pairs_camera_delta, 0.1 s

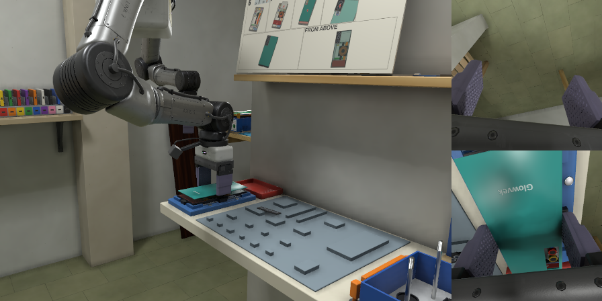R -30 87 914, -1 98 20, -60 -17 79, 75. L -140 -85 1368, -1 98 21, -11 -21 97, 94. Base. Camera 314, 1 -98 -21

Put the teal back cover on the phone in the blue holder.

R: position x=-1 y=+1 z=+2 rotation rx=+0.0 ry=-0.1 rz=+0.0 grip=-3 | L: position x=+0 y=+0 z=+0 | base forward=+0 left=+0 turn_left=+0.0
